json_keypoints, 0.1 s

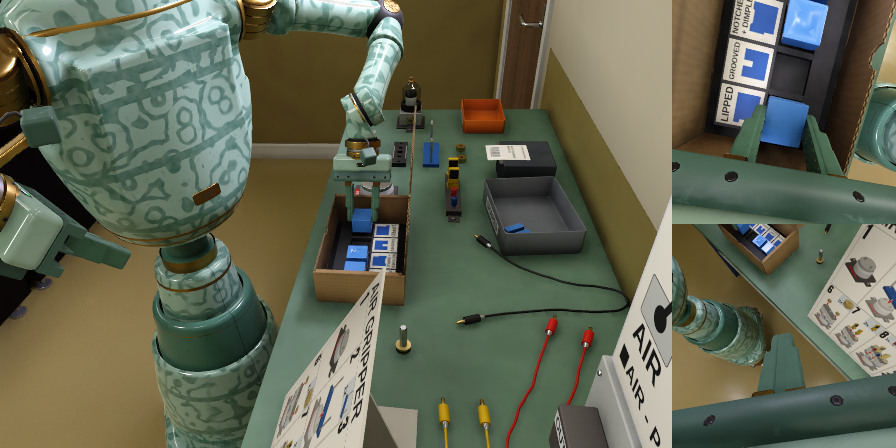R 452 -286 333, 0 62 -79, 100 1 0, 0. L 342 221 53, 18 -28 -94, -83 -56 1, 37. Base. Camera 906 -416 642, -58 57 -58, 74 67 -7
{"right": {"points": [452.3, -360.1, 427.7, 441.9, -285.9, 333.4, 461.9, -285.8, 333.4]}, "left": {"points": [321.1, 254.5, 166.3, 318.6, 204.9, 53.4, 365.7, 236.8, 52.7]}, "base": [0.0, 0.0, 0.000]}

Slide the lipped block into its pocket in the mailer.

{"right": {"points": [452.2, -360.1, 427.7, 441.8, -285.8, 333.5, 461.8, -285.7, 333.5]}, "left": {"points": [319.2, 254.5, 161.0, 320.1, 207.3, 48.0, 360.4, 234.6, 47.4]}}
